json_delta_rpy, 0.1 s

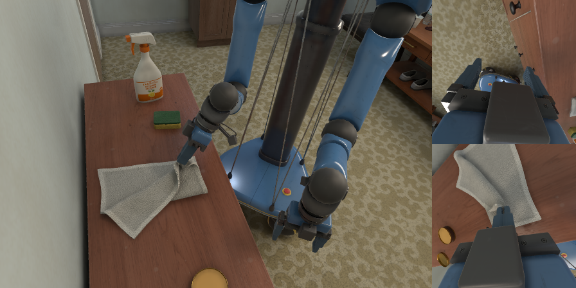R 606 -171 84, 43 -30 -85, -84 -48 -26, 4. L 657 200 37, 7 0 -100, 20 -98 2, 94. Camera 1071 121 737, -63 -26 -73, -46 89 8

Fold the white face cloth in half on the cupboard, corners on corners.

{"right": {"position": {"x": -3.0, "y": -1.1, "z": -2.3}, "rotation": {"roll": 0.4, "pitch": -0.6, "yaw": -2.2}, "grip": 0.00}}
